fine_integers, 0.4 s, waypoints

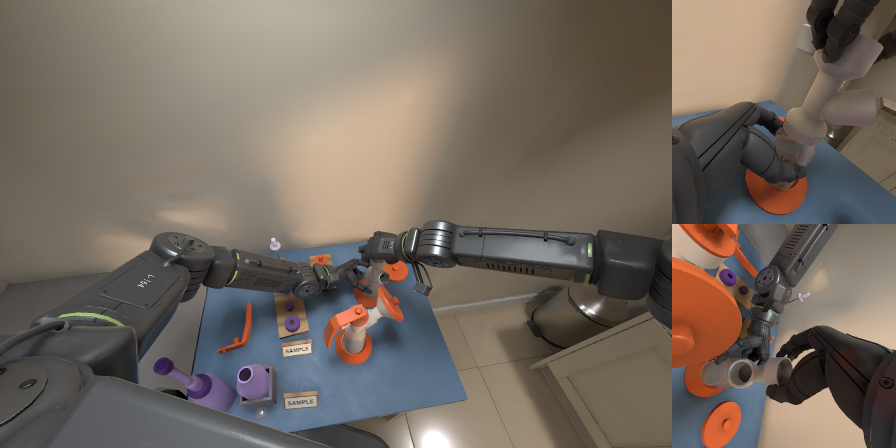R 501 4 183, 38 -1 -92, 4 100 0, 36, tips 12 14 104, 21 62 105, 6 64 105, -8 35 47, -18 35 42. L 508 11 61, -8 -86 -50, -100 10 -1, 44, tips 14 -8 104, 19 -64 106, 6 -64 104, -8 -36 47, -18 -35 43. Base. Camera 128 19 728, 64 16 -76, 24 -97 0
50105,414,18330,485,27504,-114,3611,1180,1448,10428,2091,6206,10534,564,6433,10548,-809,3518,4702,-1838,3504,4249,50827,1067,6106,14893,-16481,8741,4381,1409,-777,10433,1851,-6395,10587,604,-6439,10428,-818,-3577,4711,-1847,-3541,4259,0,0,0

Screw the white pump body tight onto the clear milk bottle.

50196,338,18314,553,27484,-155,4161,1215,1121,10444,2119,6560,10540,581,6680,10575,-823,3425,4772,-1817,3505,4240,50618,1151,5461,14969,-16378,8744,2914,1350,-4869,9234,1732,-3586,9585,516,-4964,9965,-827,-3503,4765,-1796,-3451,4349,14,41,-2
